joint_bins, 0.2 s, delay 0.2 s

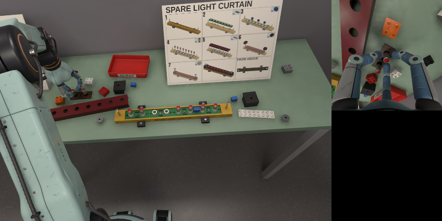R joints -22 37 82 -5 53 24, 519 219 40, 0 0 -100, 100 1 0, 28, tips 0 -22 147, 19 11 147, -19 11 147. Torso joints 253. Base. Camera -29 -196 722, 53 5 -85, -3 -100 -7

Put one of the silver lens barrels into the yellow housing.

128 128 128 128 128 128 22 128 131 128 126 127 128 130 126 128 128 128 128 128
